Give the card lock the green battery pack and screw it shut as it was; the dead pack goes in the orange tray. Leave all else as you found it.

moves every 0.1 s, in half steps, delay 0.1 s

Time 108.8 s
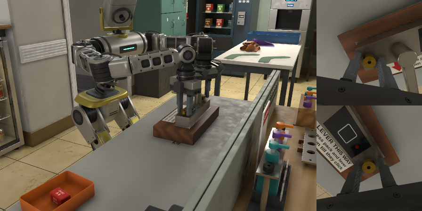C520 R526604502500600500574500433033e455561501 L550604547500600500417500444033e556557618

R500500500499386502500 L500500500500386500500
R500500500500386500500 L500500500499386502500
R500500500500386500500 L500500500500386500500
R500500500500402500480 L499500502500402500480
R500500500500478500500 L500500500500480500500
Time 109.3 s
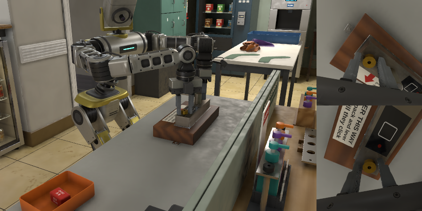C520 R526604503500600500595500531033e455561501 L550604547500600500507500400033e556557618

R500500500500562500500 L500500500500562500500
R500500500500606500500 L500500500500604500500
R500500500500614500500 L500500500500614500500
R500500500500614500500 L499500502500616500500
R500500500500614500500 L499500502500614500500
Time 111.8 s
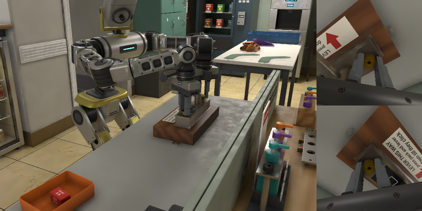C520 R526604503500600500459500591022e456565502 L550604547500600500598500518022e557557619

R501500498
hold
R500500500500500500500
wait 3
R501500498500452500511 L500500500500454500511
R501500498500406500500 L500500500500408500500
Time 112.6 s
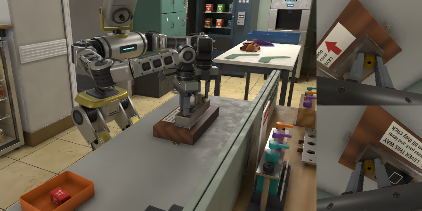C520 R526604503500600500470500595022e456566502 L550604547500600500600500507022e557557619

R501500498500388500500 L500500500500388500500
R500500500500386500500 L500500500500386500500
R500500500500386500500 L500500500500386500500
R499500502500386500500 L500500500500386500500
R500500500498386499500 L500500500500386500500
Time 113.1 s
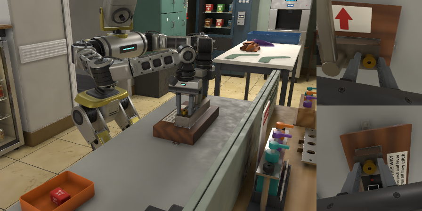C520 R526604502500600500405500530033e456564502 L550604547500600500553500585033e556557618

R500500500498386499500 L500500500500386500500
R500500500499386502500 L500500500500386500500
R500500500499386502500 L500500500498386499500
R502500501500386500500 L500500500498386499500
R500500500500386500500 L502500501500386500500
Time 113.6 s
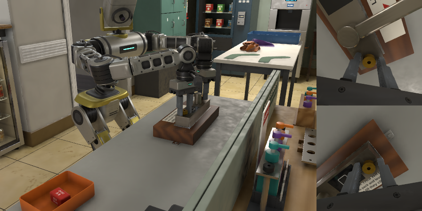C520 R526604502500600500426500433033e456563501 L550604547500600500453500588033e556557618

R500500500500386500500 L502500501500386500500
R500500500500386500500 L500500500500386500500
R500500500500386500500 L500500500498386499500
R500500500499386502500 L500500500498386499500
R500500500499386502500 L500500500498386499500
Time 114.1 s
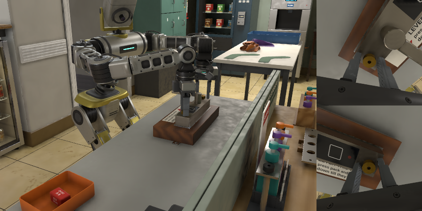C520 R527604503500600500521500402033e456562501 L550604547500600500400500503033e556557618

R500500500500386500500 L500500500500386500500
R500500500500386500500 L500500500499386502500
R500500500500386500500 L498500499500386500500
R500500500500386500500 L500500500500386500500
R500500500500386500500 L500500500498386499500
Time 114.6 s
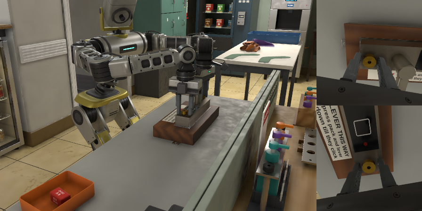C520 R527604503500600500595500469033e455561501 L550604547500600500447500415033e556557618

R500500500499386502500 L500500500498386499500
R500500500499402502480 L500500500500402500480
R500500500500478500500 L500500500500478500500
R500500500500562500500 L500500500500562500500
R500500500500606500500 L500500500502606501500
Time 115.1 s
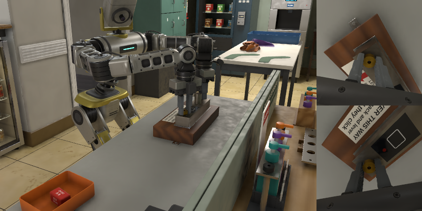C520 R527604503500600500589500545022e455561501 L550604547500600500522500402022e556557618

R500500500501614498500 L500500500502614501500
R500500500501614498500 L500500500502614501500
R500500500501614498500 L500500500500614500500
R500500500501614498500 L500500500501614498500
R500500500499614497500 L500500500501614498500
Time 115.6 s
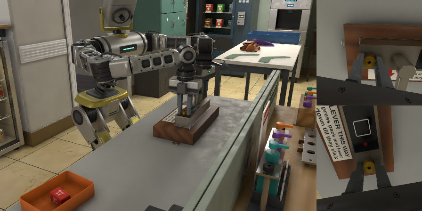C520 R526604503500600500586500448022e456561501 L550604547500600500429500430022e556557618

R501500498498614499500 L500500500501614498500
R501500498500614500500 L500500500503614499500
R501500498499614497500 L500500500503614499500
R501500498499614497500 L500500500501616498500
R501500498500616500500 L500500500500616500500
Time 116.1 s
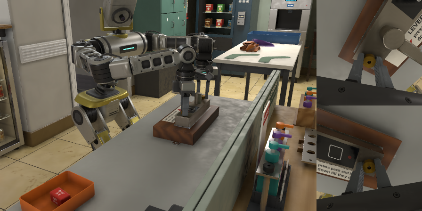C520 R526604503500600500499500400022e456562501 L550604547500600500403500526022e556557618

R501500498500616500500 L500500500500614500500
R501500498498614499500 L500500500501614498500
R501500498498614499500 L500500500501614498500
R501500498498614499500 L500500500501614498500
R501500498498614499500 L500500500500614500500
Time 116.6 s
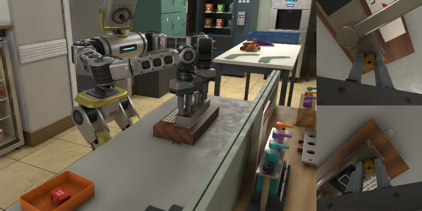C520 R526604503500600500413500452022e456563502 L550604547500600500474500597022e556557618

R501500498498614499500 L500500500502614501500
R501500498498614499500 L500500500503614499500
R499500497498614499500 L500500500501614498500
R499500497501614498500 L500500500501614498500
R499500497499614497500 L500500500503614499500
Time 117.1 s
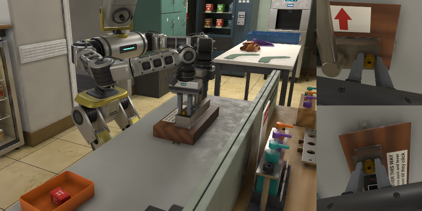C520 R527604503500600500414500551022e456565502 L550604547500600500571500571022e557557618

R499500497498608499500 L500500500503606499500
R499500497500568500500 L500500500501568498500
R499500497500526500500 L500500500500526500500
hold
hold
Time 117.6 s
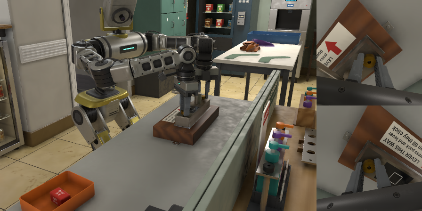C520 R527604503500600500469500595022e456566502 L550604547500600500600500506022e556557618

R499500497500452500511 L500500500500454500511
R499500497500406500500 L500500500500406500500
R500500500500386500500 L500500500500388500500
R499500502500386500500 L500500500500386500500
R499500502500386500500 L500500500500386500500
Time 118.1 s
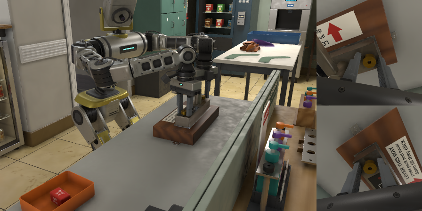C520 R526604502500600500425500566033e456565502 L550604547500600500583500556033e556557618

R500500500500386500500 L500500500500386500500
R502500501498386499500 L500500500500386500500
R500500500498386499500 L500500500498386499500
R500500500499386502500 L500500500498386499500
R500500500499386502500 L500500500500386500500
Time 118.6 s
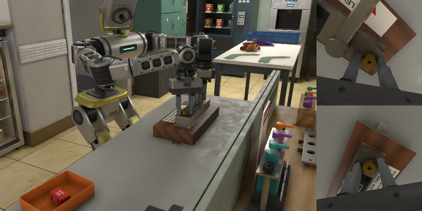C520 R526604503500600500405500469033e456564501 L550604547500600500493500600033e556557618

R502500501500386500500 L500500500500386500500
R500500500500386500500 L500500500500386500500
R500500500500386500500 L500500500498386499500
R500500500500386500500 L500500500498386499500
R500500500499386502500 L500500500500386500500
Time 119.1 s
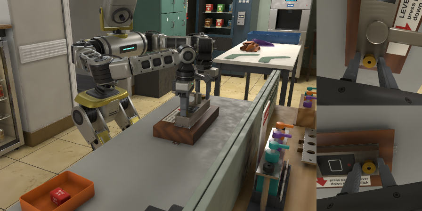C520 R527604503500600500480500402033e456562501 L550604547500600500410500544033e556557618

R500500500499386502500 L500500500500386500500
R500500500500386500500 L500500500498386499500
R500500500500386500500 L500500500498386499500
R500500500500386500500 L500500500499386502500
R500500500500386500500 L500500500499386502500
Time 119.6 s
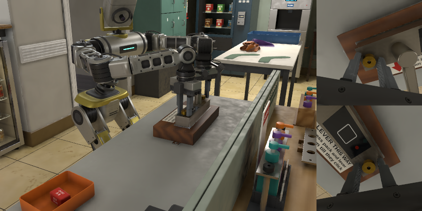C520 R527604503500600500574500433033e455562501 L550604547501600500417500444033e556557618

R498500499500386500500 L500500500500386500500
R500500500499386502500 L500500500500386500500
R500500500499386502500 L500500500500386500500
R500500500500402500480 L500500500500402500480
R500500500500478500500 L500500500500478500500
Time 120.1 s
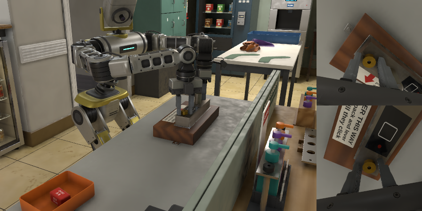C520 R527604503500600500595500531033e455561501 L550604547500600500507500400033e556557618

R500500500500562500500 L500500500500562500500
R500500500500606500500 L500500500500606500500
R500500500500614500500 L500500500500614500500
R500500500500614500500 L500500500500614500500
R500500500501614498500 L500500500501614498500
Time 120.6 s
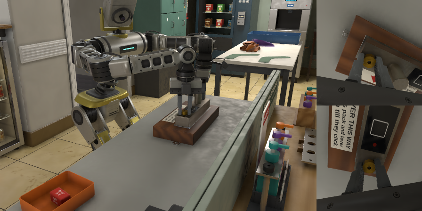C520 R526604503500600500599500488022e455561501 L550604547500600500464500407022e556557618

R500500500501614498500 L500500500501614498500
R500500500501614498500 L500500500500614500500
R501500498501614498500 L500500500502614501500
R501500498501614498500 L500500500503614499500
R501500498500616500500 L500500500501614498500
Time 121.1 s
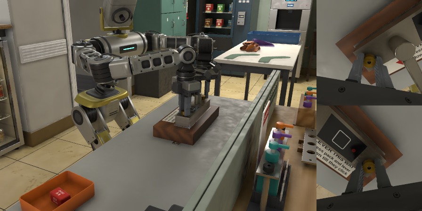C520 R526604503500600500549500413022e456562501 L550604547500600500403500474022e556557618

R501500498498616499500 L500500500501616498500
R501500498498614499500 L500500500501616498500
R501500498498614499500 L500500500501614498500
R501500498498614499500 L500500500500614500500
R501500498498614499500 L500500500500614500500
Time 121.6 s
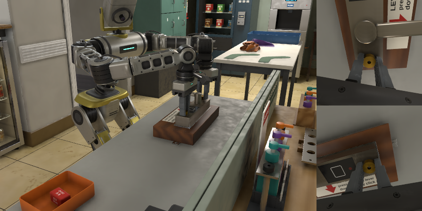C520 R526604503500600500440500420022e456563501 L550604547500600500437500578022e556557618

R501500498498614499500 L500500500501614498500
R501500498498614499500 L500500500501614498500
R501500498498614499500 L500500500501614498500
R501500498498614499500 L500500500502614501500
R499500497498614499500 L500500500502614501500
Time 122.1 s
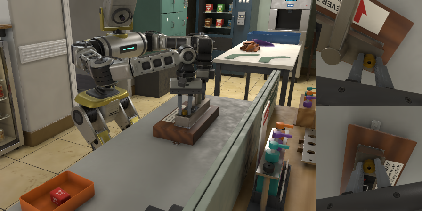C520 R527604503500600500401500512022e456564502 L550604547500600500536500593022e557557618

R499500497498614499500 L500500500503614499500
R499500497498614499500 L500500500501614498500
R499500497499608497500 L500500500501606498500
R499500497498568499500 L500500500501568498500
R499500497500526500500 L500500500501526498500
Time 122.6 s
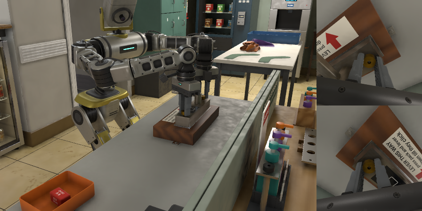C520 R527605503500600500459500591022e456566502 L550604547500600500598500518022e557557618

hold
hold
R499500497500460500511 L500500500501460498511
R499500497500418500500 L500500500500420500500
R500500500500400500500 L500500500500402500500
